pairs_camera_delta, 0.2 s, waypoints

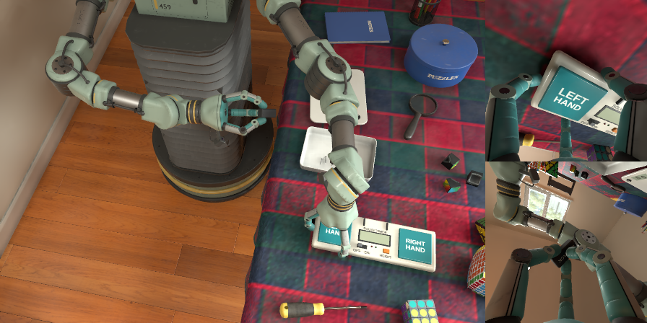R 47 -119 1047, 99 3 -14, 9 -92 38, 14, tips 0 -18 145, 8 4 143, -16 10 146. L 226 175 1085, 4 57 82, 69 -61 39, 104, tips 0 67 147, 42 -25 147, -55 -33 147. Camera 1045, -4 -52 -85

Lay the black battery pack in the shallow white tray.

R: position x=+20 y=-9 z=+5 rotation rx=-8.5 ry=+3.7 rz=-7.8 grip=-14 thumb thumb_x=-2 thumb_y=+17 thumb_z=-9 index index_x=+0 index_y=+0 index_z=+1 middle middle_x=+20 middle_y=-22 middle_z=-18 | L: position x=+0 y=+3 z=+5 rotation rx=-0.3 ry=+0.7 rz=-0.3 grip=-18 thumb thumb_x=+0 thumb_y=+1 thumb_z=+0 index index_x=+0 index_y=+0 index_z=+1 middle middle_x=+0 middle_y=+0 middle_z=+1
